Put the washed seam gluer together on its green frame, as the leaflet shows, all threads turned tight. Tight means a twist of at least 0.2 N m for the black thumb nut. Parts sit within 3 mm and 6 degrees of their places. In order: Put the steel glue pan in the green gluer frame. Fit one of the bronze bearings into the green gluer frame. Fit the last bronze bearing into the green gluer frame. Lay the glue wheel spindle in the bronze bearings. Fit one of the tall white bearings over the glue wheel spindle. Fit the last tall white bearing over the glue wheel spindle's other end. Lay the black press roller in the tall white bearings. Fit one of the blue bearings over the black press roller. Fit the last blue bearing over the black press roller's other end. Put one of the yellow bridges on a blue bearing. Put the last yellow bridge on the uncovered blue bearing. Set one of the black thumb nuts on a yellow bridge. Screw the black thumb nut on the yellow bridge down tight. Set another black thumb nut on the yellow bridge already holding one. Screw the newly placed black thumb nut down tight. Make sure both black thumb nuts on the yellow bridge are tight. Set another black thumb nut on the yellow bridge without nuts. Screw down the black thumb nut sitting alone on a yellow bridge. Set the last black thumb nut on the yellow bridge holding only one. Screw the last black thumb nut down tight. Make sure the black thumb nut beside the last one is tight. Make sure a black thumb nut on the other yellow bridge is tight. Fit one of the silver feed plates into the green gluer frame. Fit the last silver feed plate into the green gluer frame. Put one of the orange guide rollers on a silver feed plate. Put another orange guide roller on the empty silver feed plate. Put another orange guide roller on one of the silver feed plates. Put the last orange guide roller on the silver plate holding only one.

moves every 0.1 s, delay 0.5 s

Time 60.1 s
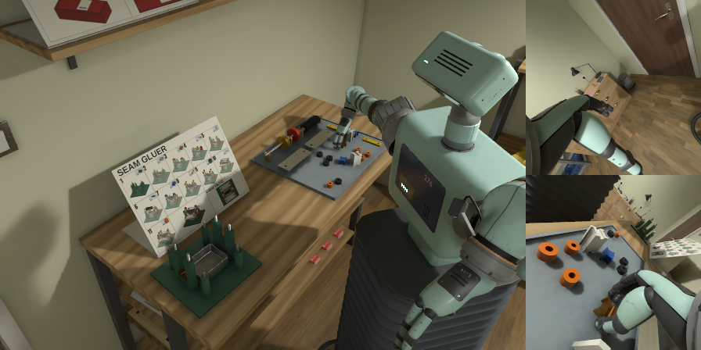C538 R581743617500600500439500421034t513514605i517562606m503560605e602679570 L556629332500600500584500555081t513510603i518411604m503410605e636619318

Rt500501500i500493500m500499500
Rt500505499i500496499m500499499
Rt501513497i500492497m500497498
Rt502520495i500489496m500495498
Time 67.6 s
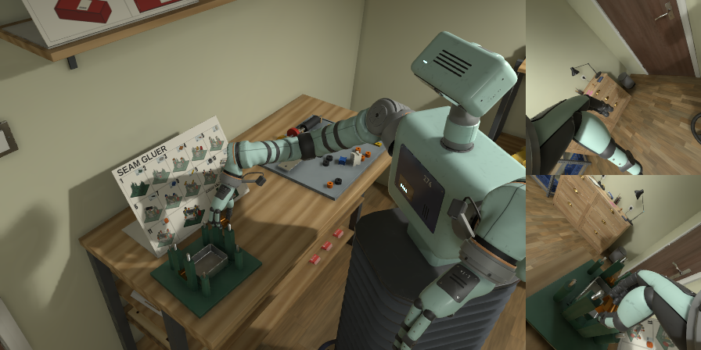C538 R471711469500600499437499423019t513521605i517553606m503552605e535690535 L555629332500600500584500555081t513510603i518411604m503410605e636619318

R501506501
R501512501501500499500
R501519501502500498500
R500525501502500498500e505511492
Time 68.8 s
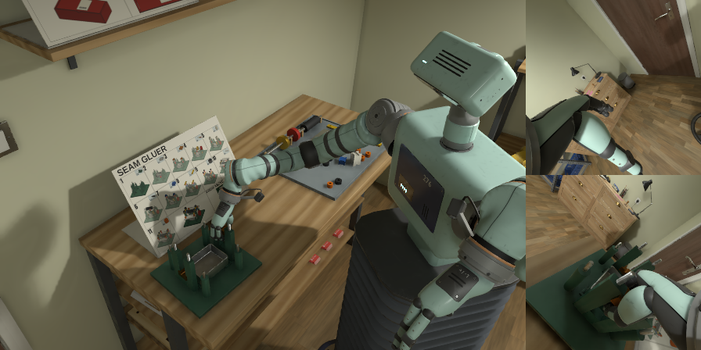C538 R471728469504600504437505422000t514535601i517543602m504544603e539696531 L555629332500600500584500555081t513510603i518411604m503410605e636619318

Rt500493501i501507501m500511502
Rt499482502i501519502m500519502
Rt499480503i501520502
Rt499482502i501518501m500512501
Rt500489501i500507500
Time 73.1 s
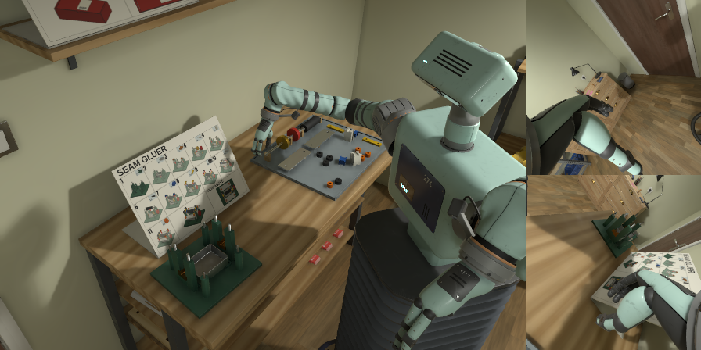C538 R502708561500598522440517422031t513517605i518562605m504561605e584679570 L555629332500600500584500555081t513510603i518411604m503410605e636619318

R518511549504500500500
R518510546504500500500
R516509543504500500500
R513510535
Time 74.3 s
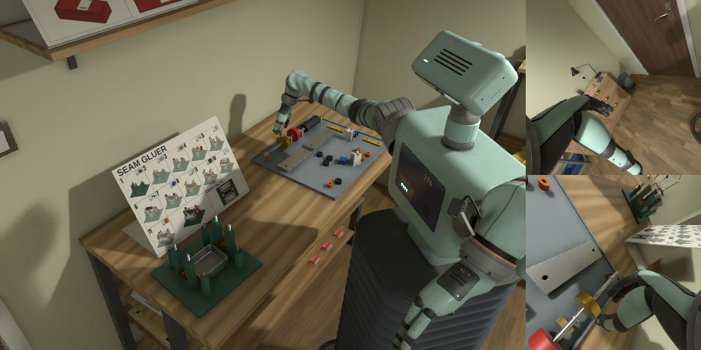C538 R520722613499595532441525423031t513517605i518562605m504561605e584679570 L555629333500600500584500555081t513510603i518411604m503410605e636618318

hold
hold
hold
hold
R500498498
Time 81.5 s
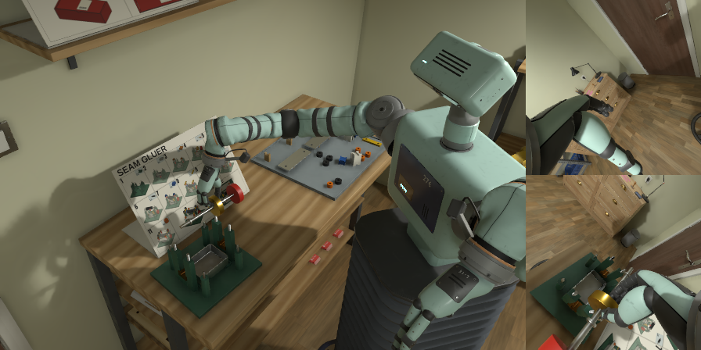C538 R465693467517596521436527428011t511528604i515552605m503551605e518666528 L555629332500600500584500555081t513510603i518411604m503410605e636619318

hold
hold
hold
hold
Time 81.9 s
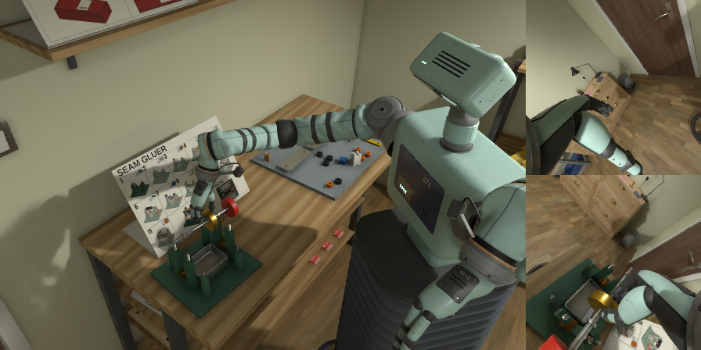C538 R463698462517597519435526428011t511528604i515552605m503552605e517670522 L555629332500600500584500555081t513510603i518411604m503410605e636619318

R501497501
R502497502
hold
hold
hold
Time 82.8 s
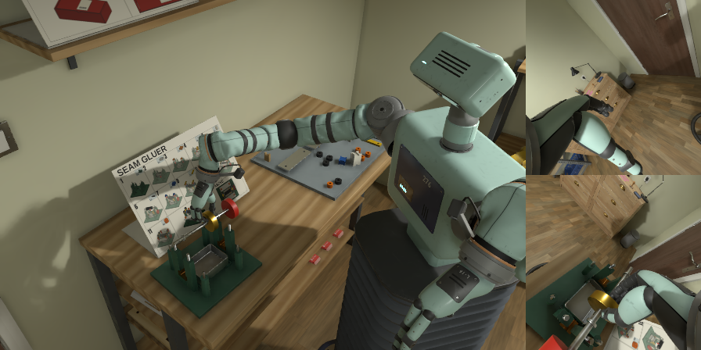C538 R463698462517597519435526428011t511528604i515552605m503552605e517670522 L555629332500600500584500555081t513510603i518411604m503410605e636619318

R501526500500499500500
R502531501
R502530501
R501525501
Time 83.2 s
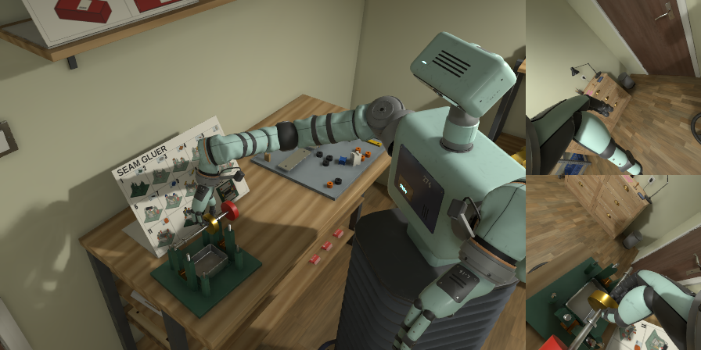C538 R463703462517596521439527425011t511528604i515552605m503552605e518672522 L555629332500600500584500555081t513510603i518411604m503410605e636619318

R501518501
R501511500
R502504500
hold
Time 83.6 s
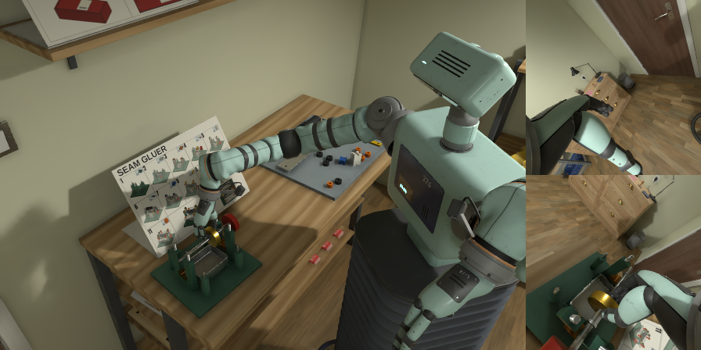C538 R463717462517596521440527425011t511528604i515552605m503552605e521679521 L555629332500600500584500555081t513510603i518411604m503410605e636619318

hold
hold
hold
hold
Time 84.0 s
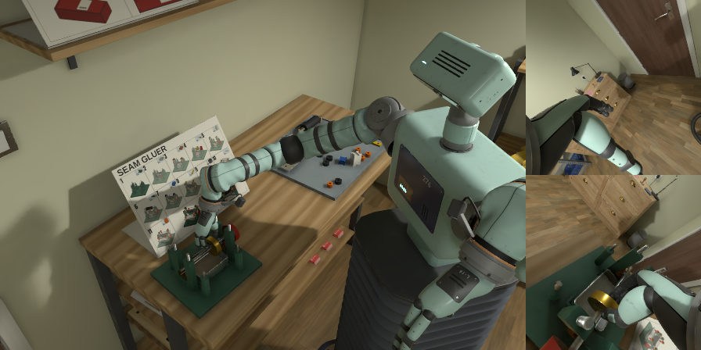C538 R463724461517596520440526425011t511528604i515552605m503552605e523682520 L555629332500600500584500555081t513510603i518411604m503410605e636619318

Rt503528487
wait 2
R500498500
R500500500500501500500
R500501500500502500500
R500501500
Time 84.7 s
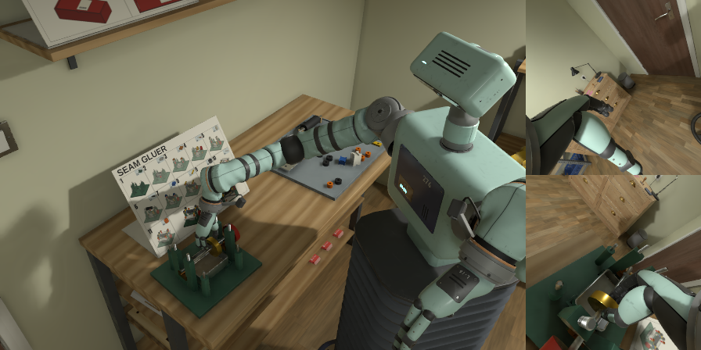C538 R463724461517596520440526425011t511528604i515552605m503552605e523682520 L555629332500600500584500555081t513510603i518411604m503410605e636619318

R501502500
R501502500
R501502500
R502502501
R502501501
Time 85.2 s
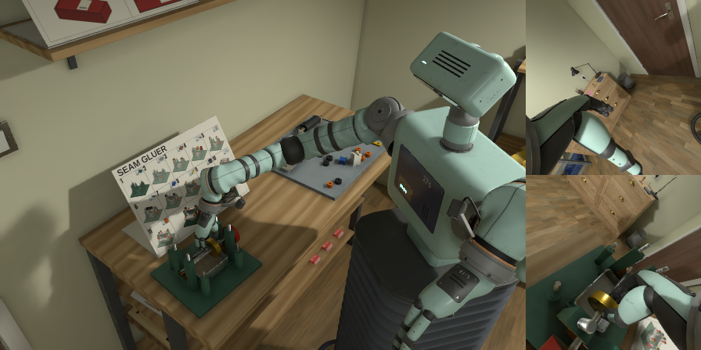C538 R463725461517597520438526426011t511528604i515552605m503552605e523683519 L555629332500600500584500555081t513510603i518411604m503410605e636619318

hold
hold
R501497501
hold
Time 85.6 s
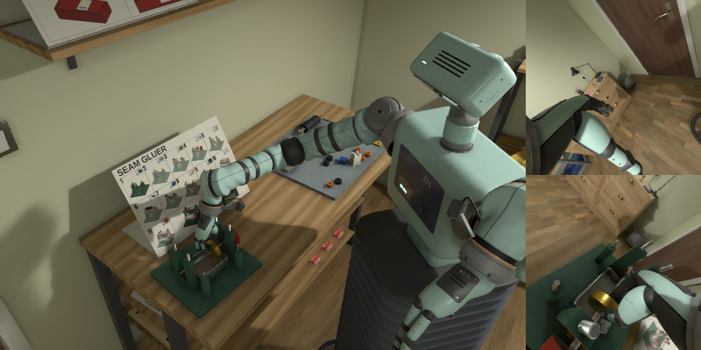C538 R463727461517597520438526426011t511528604i515551605m503551605e523683519 L555629332500600500584500555081t513510603i518411604m503410605e636619318

hold
hold
R501499501t502524490m501492496
Rt501510497i501494498m500496499
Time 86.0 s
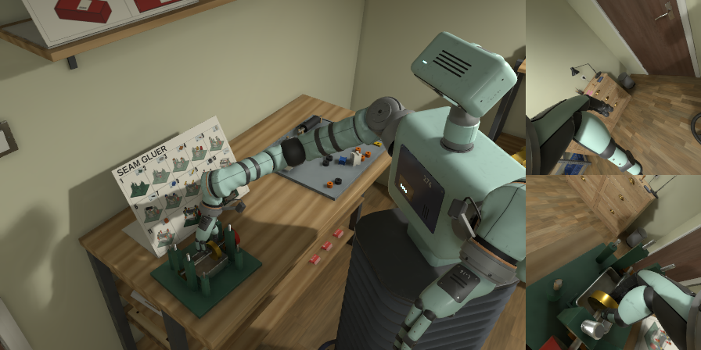C538 R463727461517597520438526426011t511528604i515551605m503551605e523684519 L555629332500600500584500555081t513510603i518411604m503410605e636619318

R501499500500500500500t500499500i500501500m500501500
hold
Rt500499500i499502500m500502500
Rt500499500i500502500m500503500
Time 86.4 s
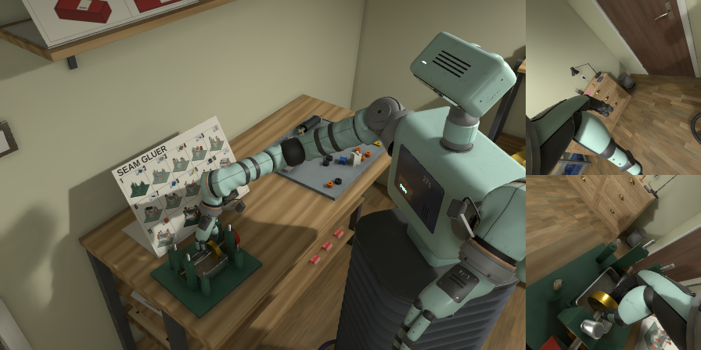C538 R463727461517597520438526426011t511528604i515551605m503551605e523684519 L555629332500600500584500555081t513510603i518411604m503410605e636619318

Rt500496499i500505500m500505500
Rt501491499i501511500m500507500
Rt502493500i501512501m501505500
Rt502496500i502512501
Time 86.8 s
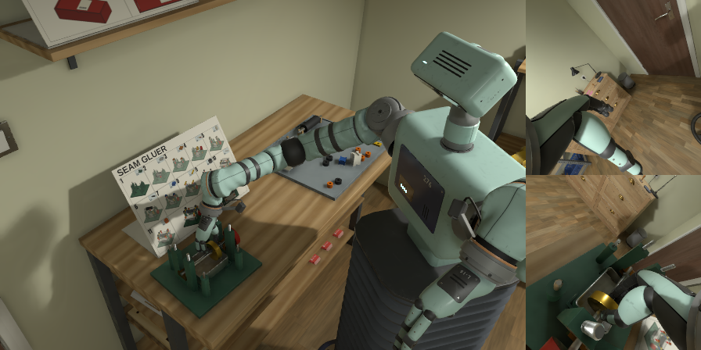C538 R463727461517597520438526426015t511525605i515553605m503553605e523684519 L555629332500600500584500555081t513510603i518411604m503410605e636619318

Rt501500500i502510501
Ri503509501
Ri503508501
hold
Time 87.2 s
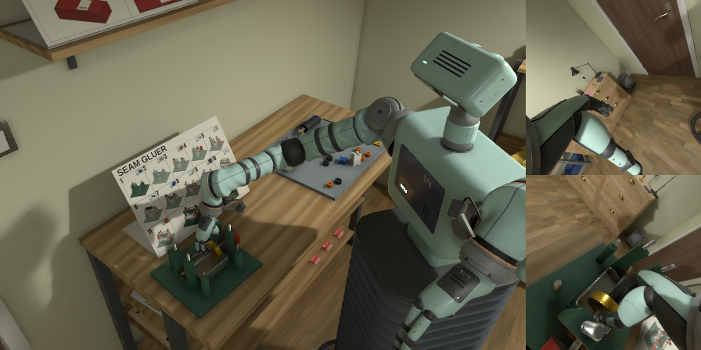C538 R463727461517597520438526426026t511519604i515558604m503559605e523684519 L555629332500600500584500555081t513510603i518411604m503410605e636619318

Ri500499500
Ri499495500
Ri498494499
R501498501i498494499e502506495
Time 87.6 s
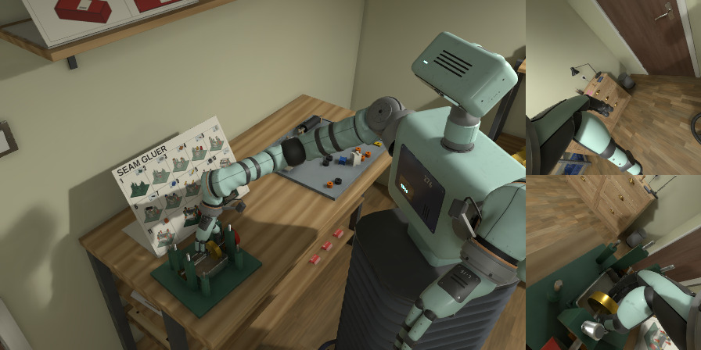C538 R463727461517597520438526426033t513518604i518567605m503560605e523684519 L555629332500600500584500555081t513510603i518411604m503410605e636619318

Ri498495500e507515488
Re509519483
Re510519480
Re510518478
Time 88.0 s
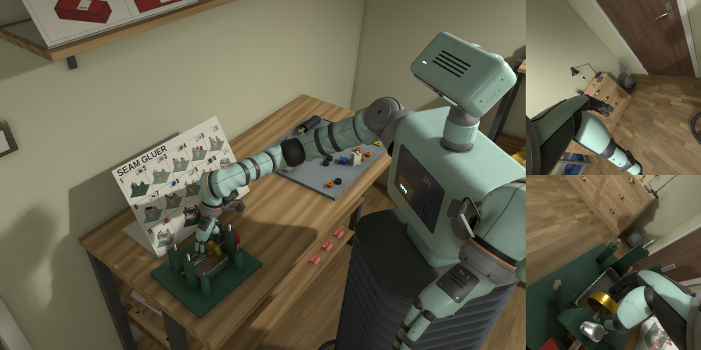C538 R463727461517597520438526426033t513518604i519568606m503560605e523684519 L555629332500600500584500555081t513510603i518411604m503410605e636619318

Ri500501500e507512483
hold
hold
hold
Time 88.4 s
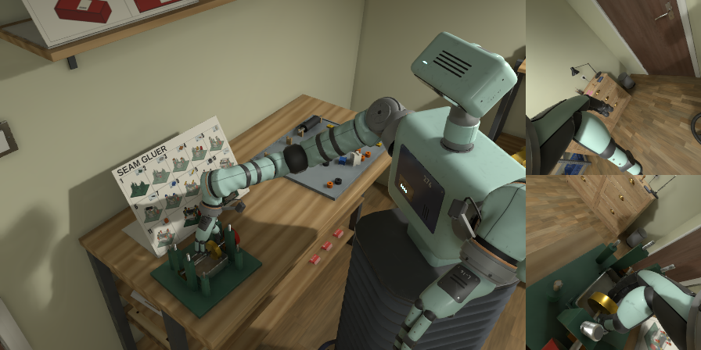C538 R463727461517597520438526426030t513518604i517562605m503560605e527691512 L555629332500600500584500555081t513510603i518411604m503410605e636619318

Ri501501500
Ri501502500
hold
R501498501
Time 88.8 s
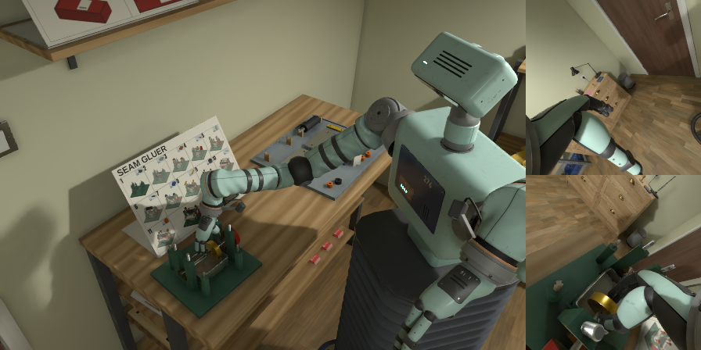C538 R463727461517597520438526426030t513518604i517562605m503560605e529694508 L555629332500600500584500555081t513510603i518411604m503410605e636619318

R501492501
R501484501t500496500i499504500m500505500
R501473501i499502500
R501463502i499500500
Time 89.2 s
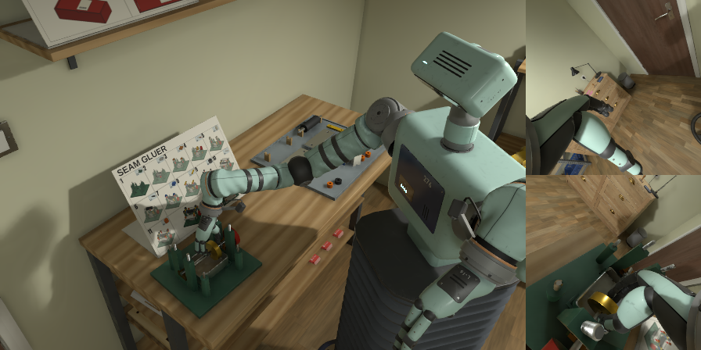C538 R463727461517597520438526426031t513518604i518563605m503560605e529694508 L555629332500600500584500555081t513510603i518411604m503410605e636619318

R502456507500502500500i500499500m500501500
R503454514500504500500
R505466530499508501500
R507480545499512501500e508501530
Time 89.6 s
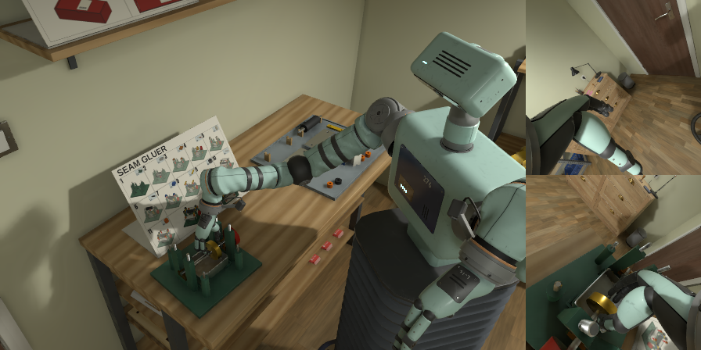C538 R463723461517597520438526426035t513517604i518565605m503563605e527692509 L555629332500600500584500555081t513510603i518411604m503410605e636619318

R508491552499514501500e514506533
R509497554499515501500e518506535
R509499555499516501500e521505535
R510499554499516501500e522504533
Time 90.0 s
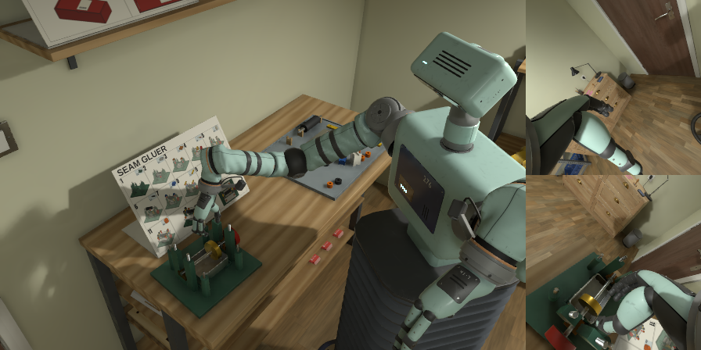C538 R464704465517597519435525429038t513514604i518565605m503565605e524687515 L555629332500600500584500555081t513510603i518411604m503410605e636619318

R513500552499515501500e524504532
R516501551499515502500e527504530
R520501550500516502500e531505529
R525502548500517502500e534505527
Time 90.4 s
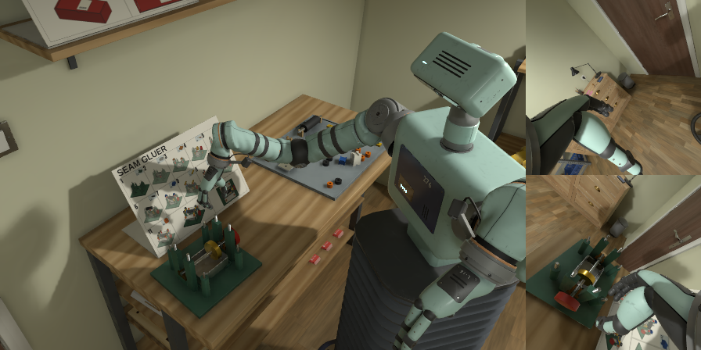C538 R467701485518597514422523442038t513514604i518565605m503565605e530689527 L555629332500600500584500555081t513510603i518411604m503410605e636619318

R530504544500517502500e538506525
R533504542500517501500e541506522
R537505539500517501500e544507518
R540506535500517502500e547507514
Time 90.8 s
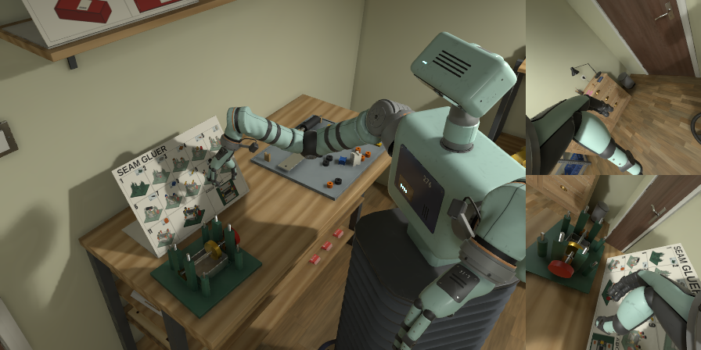C538 R473702511518598506408519465038t513514604i518565605m503565605e545692545 L555629332500600500584500555081t513510603i518411604m503410605e636619318

R542507532500516502500e549508509
R544507530501516501500e550508504
R546508527501516501500e551508499
R547509525501516501500e553509494
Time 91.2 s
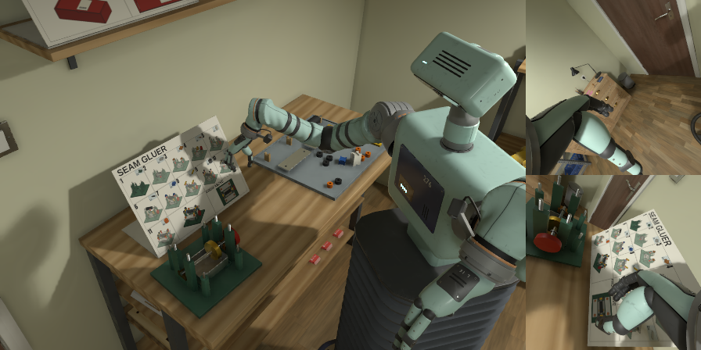C538 R486704530515599501402515490038t513514604i518565605m503565605e564695555 L555629332500600500584500555081t513510603i518411604m503410605e636619318

R548509524501515501500e552508489
R548508524501515501500e551507484
R547509524500515501500e550506478
R547509524500515501500e547505474
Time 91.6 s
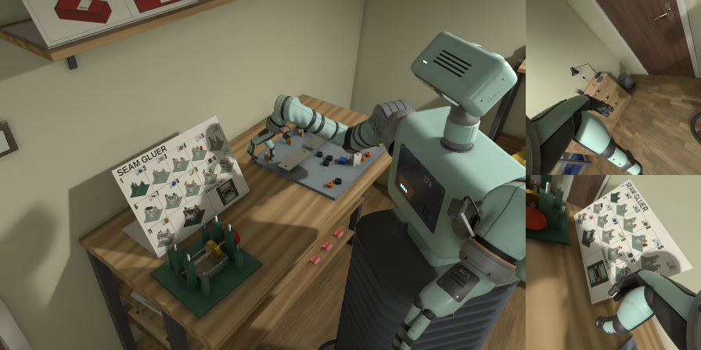C538 R505707544512599498402512515038t513514604i518565605m503565605e587699556 L555629332500600500584500555081t513510603i518411604m503410605e636619318

R548509524501516501500e545504470
R548509523501516501500e541502468
R547509523501515501500e537500466
R546510524502515501500e538492470
